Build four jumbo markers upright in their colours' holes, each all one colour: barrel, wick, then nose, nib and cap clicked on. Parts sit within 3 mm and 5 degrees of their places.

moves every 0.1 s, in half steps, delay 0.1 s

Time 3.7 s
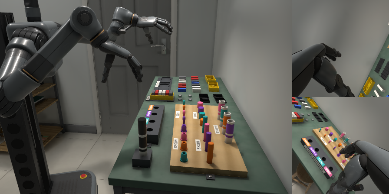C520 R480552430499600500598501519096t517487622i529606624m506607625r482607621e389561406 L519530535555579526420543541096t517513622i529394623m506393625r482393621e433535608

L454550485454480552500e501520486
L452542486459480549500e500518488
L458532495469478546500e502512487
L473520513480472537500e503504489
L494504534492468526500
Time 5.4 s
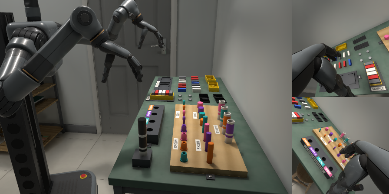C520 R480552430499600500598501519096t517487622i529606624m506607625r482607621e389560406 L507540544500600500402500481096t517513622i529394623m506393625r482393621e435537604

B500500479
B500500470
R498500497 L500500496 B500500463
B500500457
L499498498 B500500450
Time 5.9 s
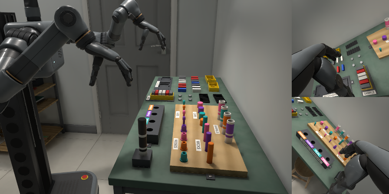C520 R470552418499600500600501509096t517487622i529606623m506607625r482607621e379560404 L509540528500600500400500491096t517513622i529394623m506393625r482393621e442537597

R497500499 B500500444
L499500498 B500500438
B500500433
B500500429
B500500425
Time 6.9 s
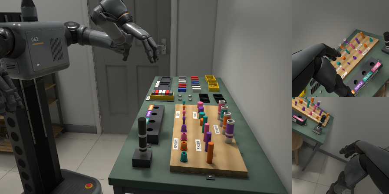C520 R402552375499600500590501457096t517487622i529606623m506607625r482607621e319561408 L492540450500600500410500543096t517513622i529394623m506393625r482393621e469536545

R498498501 B500500419
R498498501 B500500422
L501500502 B500500424
B500500428
B500500433
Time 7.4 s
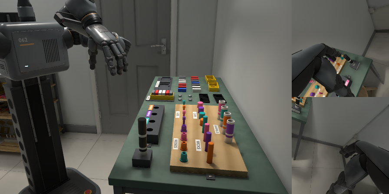C520 R356552368499600500574501432096t517487622i529606623m506607625r482607621e287561425 L465540413500600500427500568096t517513622i529394623m506393625r482393621e471536510

B500500438
R503500501 B500500443
B500500450
L504500502 B500500457
B500500464
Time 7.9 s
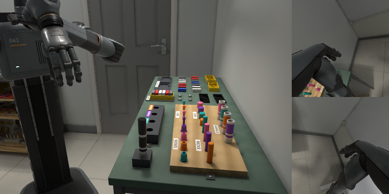C520 R323552372500600500557501418096t517487622i529606623m506607625r482607621e267561444 L439540392500600500443500582096t517513622i529394623m506393625r482393621e465536484

B500500471
R503498501 B500500479
B500500487
R504500500 L504500502
B507500500
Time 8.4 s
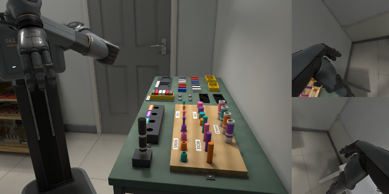C520 R310552376500600500550501413096t517487622i529606623m506607625r482607621e260560454 L427540386500600500451500587096t517513622i529394623m506393625r482393621e461537473

B518500501
B531500501
B542500501
B551500501
R502502496 B557500500
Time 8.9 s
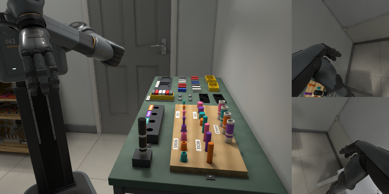C520 R318552363500600500550500413096t517487622i529606623m506607625r482607621e266560443 L436540373500600499451501587096t517513622i529394623m506393625r482393621e468537463

B561500500
L500498500 B563500500
B561500500
B556500500
B550500500
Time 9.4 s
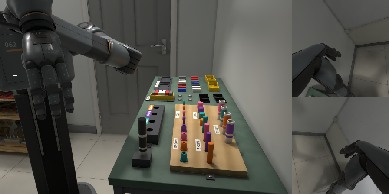C520 R336552333499600501550501413096t517487622i529606623m506607625r482607621e282560414 L453540343500600500450500587096t517513622i529394623m506393625r482393621e484537434

B541500500
B529500500
B516500500
B506500502
B500500508
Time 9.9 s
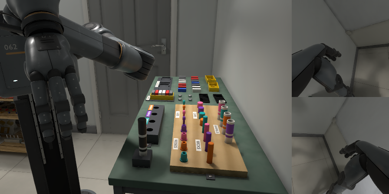C520 R345553318499600501550501413096t517487622i529606623m506607625r482607621e292560397 L462541328500600500450500587096t517513622i529394623m506393625r482393621e494537417

B499500518
B499500529
L506502499 B500500540
R506500499 B500500548
L504500502 B500500556
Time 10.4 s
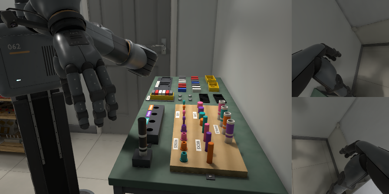C520 R358552315500600500558501419096t517487622i529606623m506607625r482607621e298560390 L474540337500600500442500582096t517513622i529394623m506393625r482393621e498537426

R501498502 B500500562
B500500569
R503500501 B500500573
B500500577
L502500503 B500500579
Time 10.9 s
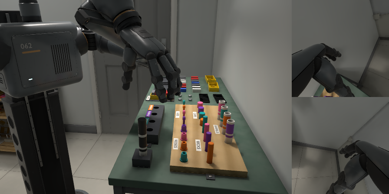C520 R397552312499600500577501436096t517487622i529606623m506607625r482607621e319560369 L503540362500600500423500564096t517513622i529394623m506393625r482393621e504537453

B500500580
B500500579
B500500576
B500500573
B500500568
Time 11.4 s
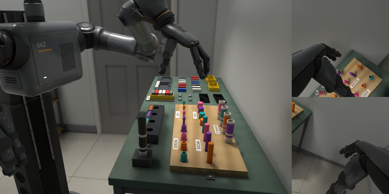C520 R442552321499600500592501461096t517487622i529606623m506607625r482607621e350560352 L528540401500600500408500539096t517513622i529394623m506393625r482393621e502537487

B500500562
L499500498 B500500554
B500500546
R498500497 B500500537
B500500527
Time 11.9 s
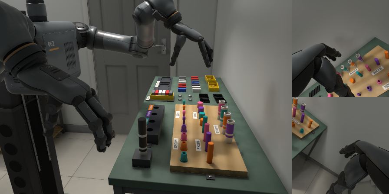C520 R473552336499600500599501483096t517487622i529606623m506607625r482607621e380560345 L539540433500600500401500517096t517513622i529394623m506393625r482393621e492537514

R497500499 L498498497 B500500517
R496500498 B500500507
R496500498
hold
hold
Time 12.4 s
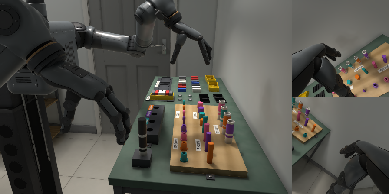C520 R476552338499600500599501486096t517487622i529606623m506607625r482607621e383560345 L540540437500600500401500514096t517513622i529394623m506393625r482393621e491537517

hold
hold
hold
Lr501506501
Lr503532498
Lr505561475
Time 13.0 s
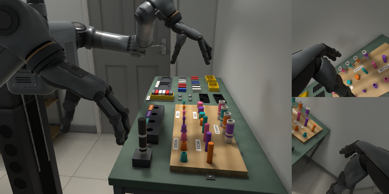C520 R476552338499600500599501486096t517487622i529606623m506607625r482607621e383560345 L540540437500600500401500514096t517513622i529394623m506393625r482395621e491537517

Lr504554454
Lr502529451
hold
hold
Lr500500497
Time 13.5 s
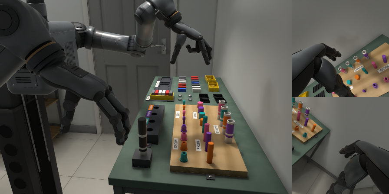C520 R476552338499600500599501486096t517487622i529606623m506607625r482607621e383560345 L540540437500600500401500514096t517513622i529394623m506393625r487460570e491537517

B500500498
B500500490
B500500484
B500500485
hold
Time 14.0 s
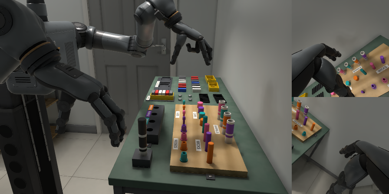C520 R473552337499600500599501484096t517487622i529606623m506607625r482607621e380560346 L539540434500600500401500516096t517513622i529394623m506393625r487460567e492537515

hold
hold
L519508512500502500500t500497501i500503501m500503500 B500500500
L537516520500506500500t500491502i499508501m500509500
L555528531500508500500t500488502i499511501m500512500
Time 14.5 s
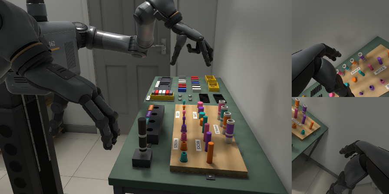C520 R471552335499600500598501483096t517487622i529606623m506607625r482607621e379560346 L540541433500600500402500518096t517512622i529395624m506394625r487460567e493537514

L569538539500510500500t500490501i499512500m500512500
L574542543500512500500t500489500i499511500m500512500
L574548543499510498500t500491500i499511500m500512500
L570552540497510499500t500491500i499511500m500512500
L566556538500512500500t500491500i500504500m500505500
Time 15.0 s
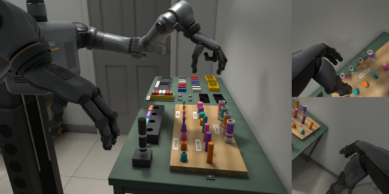C520 R471552335499600500598501483096t517487622i529606623m506607625r482607621e379560346 L558551442500600500404500528065t517495624i527414625m506413625r487460567e492540521

L562560535499512498500t500501500m500501500
L558568531499510498500t500489499i499507499m500507499r500500499
L545574525500510500500t500501500i500502500m500502500r500499500
L533572518499510498500t500497499i500501500
L519560509499506498500
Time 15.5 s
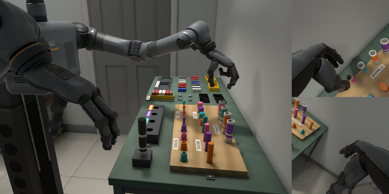C520 R471552335499600500598501483096t517487622i529606623m506607625r482607621e379560346 L575569451499600500408499538046t517485624i526423624m506423624r487460566e490544523

L507542505500504500500t500499500e496508505
L501522502r500501500
hold
hold
hold
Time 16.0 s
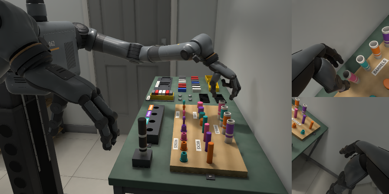C520 R471552335499600500598501483096t517487622i529606623m506607625r482607621e379560346 L577579453500600500409500542048t517486624i526421625m506421625r487460567e489546524

L496508498t500495500i500505500m500505500
L493518495
L494530497t500495500i500505500m500505500
L497534499t500496500i500505500m500505500
L500532500t500496500i500505500m500505500
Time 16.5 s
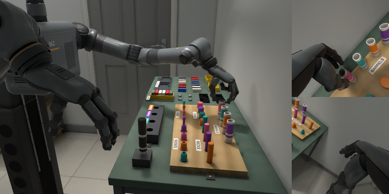C520 R471552335499600500598501483096t517487622i529606623m506607625r482607621e379560346 L576584452500600500409500541038t517481624i526427625m506426625r487460567e488548524

L500522500t500496500i500505500m500505500
L500510500t500495500i500505500m500505500
L500502500t500495500i500505500m500505500
Lt500495500i500505500m500505500
Lt500495500i500505500m500505500
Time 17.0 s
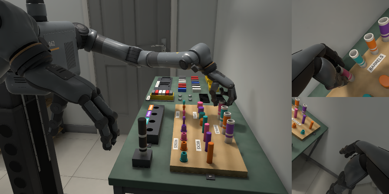C520 R471552335499600500598501483096t517487622i529606623m506607625r482607621e379560346 L576588452500600500409500542023t517474624i525435625m506434625r487460567e488550523

Lt500495500i500505500m500505500
Lt500499500i499506500m500503500
Lt501489497i500505498m500504498r500500499
L500498500t502478492i499509496m500508495r500500497
L500490500t503469488i499512495m500512494
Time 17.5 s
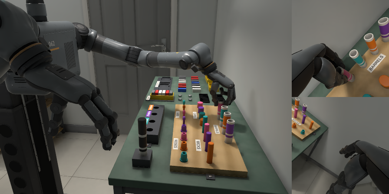C520 R471552335499600500598501483096t517487622i529606623m506607625r482607621e379560346 L576588452500600500409500542016t517471624i525439625m506438625r487460566e488550523

L500476500t503472489i499513495r500500497
L500460500i499515494m500514494r500500497
L495450499r500500497
L474446492500502500500i499515495r500500497
L452446482500504500500
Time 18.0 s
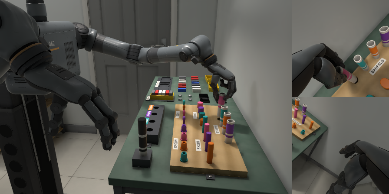C520 R471552335499600500598501483096t517487622i529606623m506607625r482607621e379560346 L575579452500600500409500542014t517469623i525439624m506438624r487460561e489548524

L429458474500504500500r500499497
L410474469500506500500
L402486467500506500500e488516523
L403494464500504500500r500499499e489516518
L402500462500504500500
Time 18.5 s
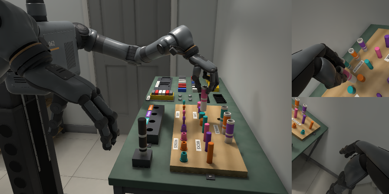C520 R471552335499600500598501483096t517487622i529606623m506607625r482607621e379560346 L553570444501600499411502546014t517469623i525438625m506438624r487459558e487550530

L403504464501506502500
L403506464501506502500r500499499
L401510465500504500500
L401510465500504500500
L403514464500506500500
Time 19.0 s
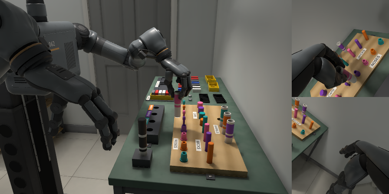C520 R471552335499600500598501483096t517487622i529606623m506607625r482607621e379561346 L526571434502600499413502549014t517469623i525438625m506438624r486457557e484556530

L407516464
L415518469499504503500e493516481
L433518477499504503500
L456516484500504500500
L477510493
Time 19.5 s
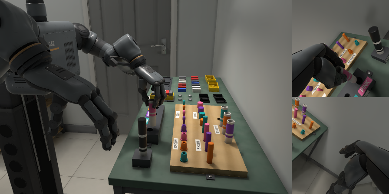C520 R471552335499600500598501483096t517487622i529606623m506607625r482607621e379560346 L504575426502600499415503553014t517469623i525438625m506438624r486457556e481561526

hold
hold
hold
L502502499499500503500
L503508498498500504500
L502518499
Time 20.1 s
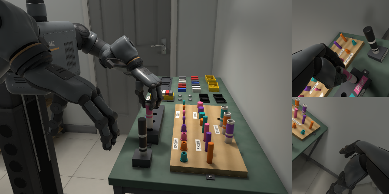C520 R471552335499600500598501483096t517487622i529606623m506607625r482607621e379560346 L503576426501600498415502553014t517469623i525438625m506438624r486457556e481562525

L500526500
L500532500
L500534500
L500530500
L500526500
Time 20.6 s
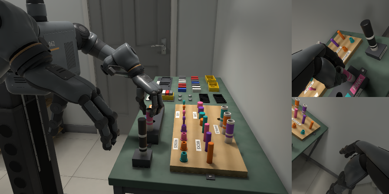C520 R471552335499600500598501483096t517487622i529606623m506607625r482607621e379560346 L503584425500600498415502553014t517469623i525438625m506438624r486457556e479565527

L500514500
hold
L498500501
hold
Lt502480493i499512496m500510496
Lt501493498i500504499m500504499
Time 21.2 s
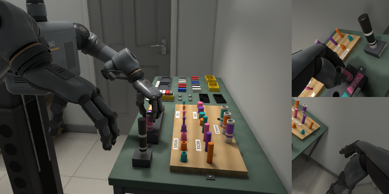C520 R471552335499600500598501483096t517487622i529606623m506607625r482607621e379560346 L503587425500600497415502553014t517469623i525438625m506438624r486457556e478566527

L500498500t500501500i500499500m500499500
L500494500t500501500i500499500m500499500
L500490500t500501500i500498500m500498500
L500476500t500501500i500498500m500498500
L503462501t500505500i501494500m500494500r500501502
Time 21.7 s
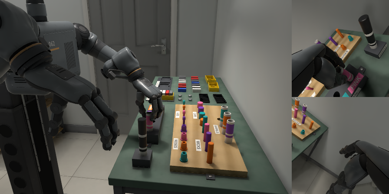C520 R471552335499600500598501483096t517487622i529606623m506607625r482607621e379560346 L503586425500600497415502553019t517472624i525436625m506436625r486457556e478566527

L518450503t500510500i501489500m500490500r500501505
L541446506t500508500i501491500r500501505e523468496
L567454512r500501506
L588464516r500501505
L597474520501500502500r500501504
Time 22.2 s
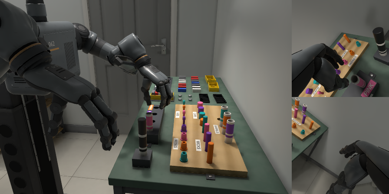C520 R471552335499600500598501483096t517487622i529606623m506607625r482607621e379561346 L511574427500600498415502553038t517481624i526425625m506426625r487459562e482560526

L599482519
L599490519r500500501
L601494518501498497500
L601500518
L601506518
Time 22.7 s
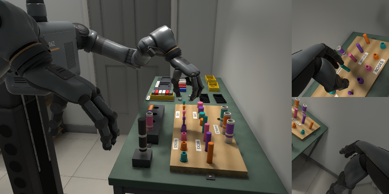C520 R471552335499600500598501483096t517487622i529606623m506607625r482607621e379561346 L539569432499600499415500553039t517481624i526425625m506425625r487460566e486553525

L601510518
L598516517500500500500e512472477
L591528517502500499500
L581536515
L555540512
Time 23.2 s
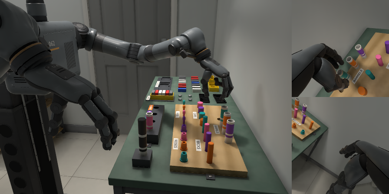C520 R471552335499600500598501483096t517487622i529606623m506607625r482607621e378560346 L566573436499600500415499553039t517481624i526425625m506425625r487460566e490546518

L530536503
L511524503
hold
hold
L499500498
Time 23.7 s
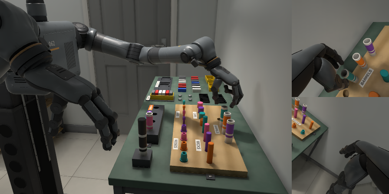C520 R471552335499600500598501483096t517487622i529606623m506607625r482607621e378560346 L574581438499600500415500553039t517481624i526425625m506425625r487460566e490546514

L499504498t500497500i500504500m500503500
L499518498t500495500i499506500m500506500
L499534498t500495500i499506500
L499532498t500496500i499506500m500506500
L502522499t500496500i499506500m500506500
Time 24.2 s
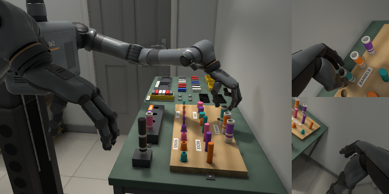C520 R471552335499600500598501483096t517487622i529606623m506607625r482607621e379560346 L574585437499600500415500553030t517477624i526431625m506430625r487460566e490547514

L500514500t500496500i499507500m500506500
Lt500496500i499507500m500506500
Lt500496500i499507500m500506500
L500500500t500499500i500503499m500501499
Lt501489497i500506497m500504497r500500499
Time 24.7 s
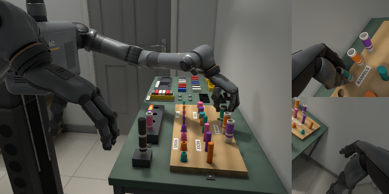C520 R471552335499600500598501483096t517487622i529606623m506607625r482607621e378560346 L574588437500600500415500553018t517473624i525439626m506439625r487460566e489549514

L500498500t502477493i499510496m500509496r500500497
L500488500t503471489i499514494m500513494
L500476500r500500497
L500462500t504473490i499516494m500514494r500500497
L496450500r500500497
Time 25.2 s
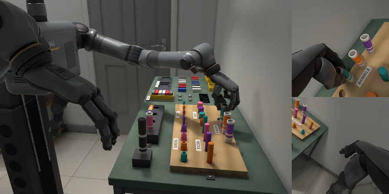C520 R471552335499600500598501483096t517487622i529606623m506607625r482607621e379560346 L574585437500600500415500553014t516470623i525440624m506439624r487460563e489548514

L473442502r500500497
L449442504e501494541
L421456507r500499497
L401474509
L394488509500500500500
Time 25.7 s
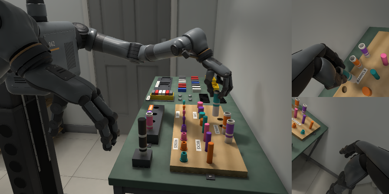C520 R471552335499600500598501483096t517487622i529606623m506607625r482607621e379561346 L564572438500600500415500553014t516471623i525440625m506439625r487459559e490546522

L394496509r500499499
L391504508
L391508508
L392510510498500501500
L391514508e474524531
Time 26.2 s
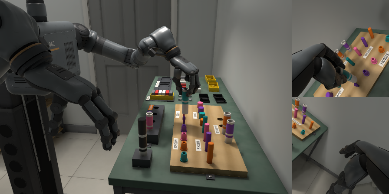C520 R471552335499600500598501483096t517487622i529606623m506607625r482607621e379561346 L535570440501600499415502553014t516471623i525440625m506439625r487458557e483555534

L396518508
L405520507
L427522506
L451520503
L475512501
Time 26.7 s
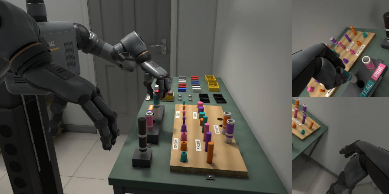C520 R471552335499600500598501483096t517487622i529606623m506607625r482607621e379560346 L509575443502600498415503553014t516471623i525440625m506439625r487458557e476562541

L493504500
Lt505472489r500499499
hold
hold
L499504498503500501500
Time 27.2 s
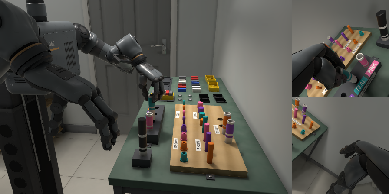C520 R471552335499600500598501483096t517487622i529606623m506607625r482607621e379560346 L506576443501600498415502553014t517470623i525440625m506439625r486457556e475563541

L500510496504500502500
L502518496
L502526499
L500532500502500499500
L498534501
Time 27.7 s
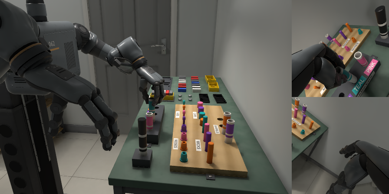C520 R471552335499600500598501483096t517487622i529606623m506607625r482607621e379560346 L506580442500600500415500553014t517470623i525440625m506439625r486457556e475564541

L500530500
L501526502
L500516500
hold
hold
